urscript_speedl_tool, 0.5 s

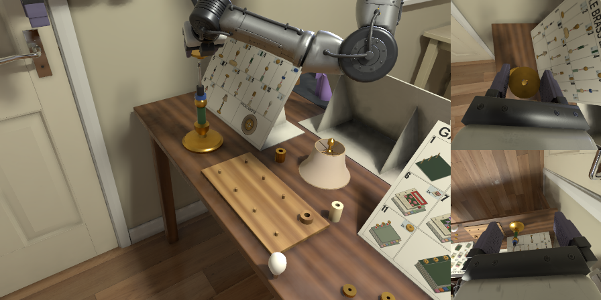R -447 208 817, 0 100 0, -53 0 85, 94. L -67 299 862, -21 67 71, 96 0 28, 55. Base. Camera 615, 0 59 81, 100 0 0

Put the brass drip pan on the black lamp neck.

speedl(in_tool([0.000, 0.000, 0.000, 0.00, 0.00, 0.00]), a=5) # right
rq_move(0) # right
speedl(in_tool([0.001, -0.002, 0.041, 0.00, 0.00, 0.00]), a=5) # left
rq_move(132) # left
set_base([0.000, 0.000, 0.000])
